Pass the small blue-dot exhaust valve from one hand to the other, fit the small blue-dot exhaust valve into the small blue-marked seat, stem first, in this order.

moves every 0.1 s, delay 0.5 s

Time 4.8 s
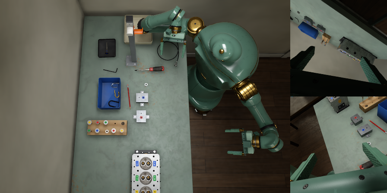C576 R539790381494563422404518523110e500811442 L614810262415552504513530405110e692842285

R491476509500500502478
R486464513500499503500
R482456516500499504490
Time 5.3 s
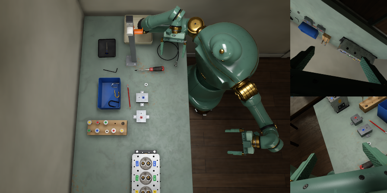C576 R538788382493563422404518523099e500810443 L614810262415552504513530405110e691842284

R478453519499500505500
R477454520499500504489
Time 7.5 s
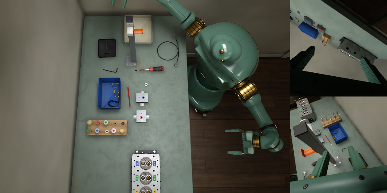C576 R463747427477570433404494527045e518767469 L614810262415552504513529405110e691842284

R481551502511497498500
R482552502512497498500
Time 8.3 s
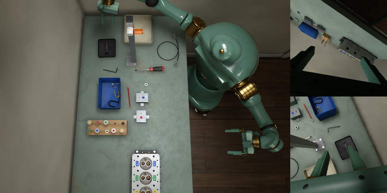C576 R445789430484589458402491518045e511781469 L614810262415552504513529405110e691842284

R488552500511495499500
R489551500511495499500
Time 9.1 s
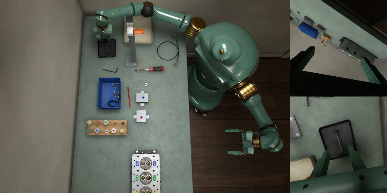C576 R433838429494599489400494499045e503797458 L614810262415552504513529405110e691842284

R500499501
hold
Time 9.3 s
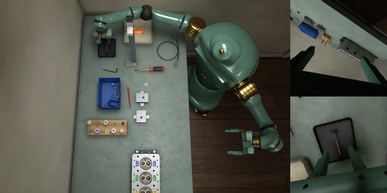C576 R432844429495600493400495496045e503798457 L614810262415552504513529405110e691842284

R500500501500500500475
R502506503
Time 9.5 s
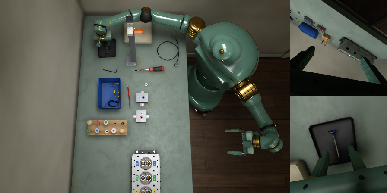C576 R431849429495600496400495494045e502800454 L614810262415552504513529405110e691842284

R503514506500501499500
R504520509500502499500
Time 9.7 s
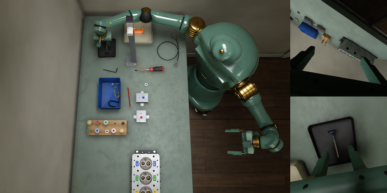C576 R431849429495600496400495494045e502801454 L614810262415552504513529405110e691842284

R504523509500502500500
R503518507
R501512503
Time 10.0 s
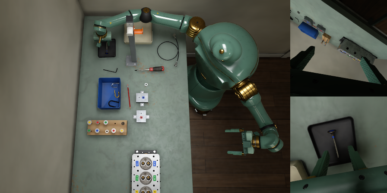C576 R431849430495600496400495494024e502801455 L614810262415552504513530405110e691842284

R500507501
R501504500
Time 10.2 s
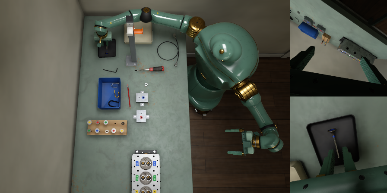C576 R431852431495600496400495495020e502802455 L614810262415552504513530405110e691842284

R501502501
R500500501
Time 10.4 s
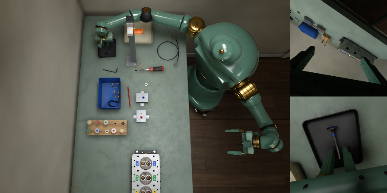C576 R432858433495600497400495497020e503806458 L614810262415552504513530405110e691842284

hold
R500499500500500500480
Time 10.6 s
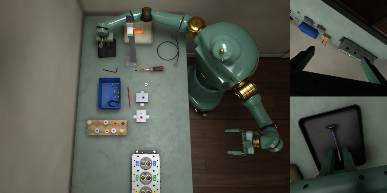C576 R432860433495600497400495496020e503806459 L614810262415552504513530405110e691842284

hold
hold
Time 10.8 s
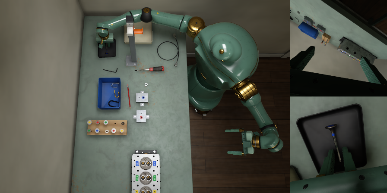C576 R432861433495600497400495497020e503807459 L614810262415552504513530405110e691842284

hold
hold
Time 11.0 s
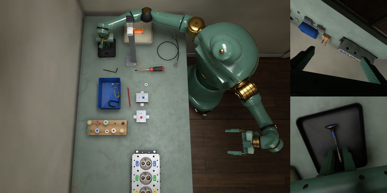C576 R432861434495600497400495497020e503807459 L614810262415552504513529405110e691842284

hold
R501487500 L495501501498501501489
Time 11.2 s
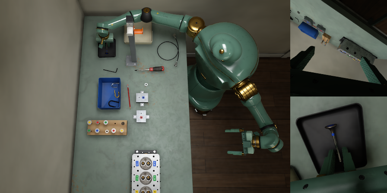C576 R432861434495600497400495496004e503807459 L614810262415552504513529405110e691842284

R501472501 L489504501496503501478
R501459503499499503500 L484506501493505501500
R501450504498498506500 L480506502491506502490
R502446506498498508500 L479506503491507503500
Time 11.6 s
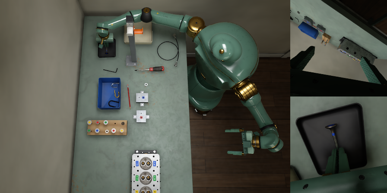C576 R432861434495600497400495497004e503807458 L614810262415552504513529405110e691842284

R502446506498498509500 L479507503491507503489
R502446506498497509500 L479506502491506503500
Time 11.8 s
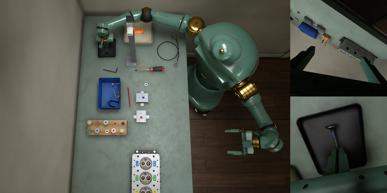C576 R432857434495600497400495497004e503804459 L612811262415552504512528405088e691842284

R502445505498497509500 L479505503491506502489
R502445504498497510500 L481505504491506502500
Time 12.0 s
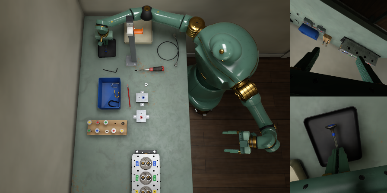C576 R432851434493600496400493496004e504802460 L609812262415552505509524403088e690842284

R503445503498497510500 L481504504491507503489
R503445502498497510500 L481504504491507503500
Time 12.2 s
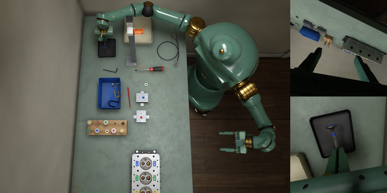C576 R433836436486599494401485494004e506796466 L603814263414551506502516401067e689843283

R503445500498497510500e502484498 L482504504491506503500
R503445499498497510500 L483503504491506503500
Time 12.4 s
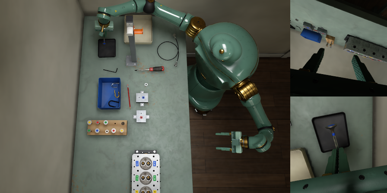C576 R433825437479597492403478492004e508792468 L598815263413550507498509400056e687843281

R504446498498497509500 L484502505491507503500
R505445496498497509500 L484501505491507502500
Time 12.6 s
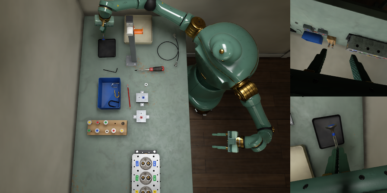C576 R433813437472595489405471491004e510788470 L594817264413549508493502400045e686842280

R505445494499497510500 L485501505492507502500
R506445491499497510500 L485501506492507503500
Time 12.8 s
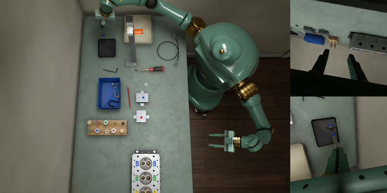C576 R434804438467594488407465489004e510786470 L591818265413548509488497401045e686842280

R508446489499497509500 L486500506491507503500
R509447487499497509500 L487500507491506503500
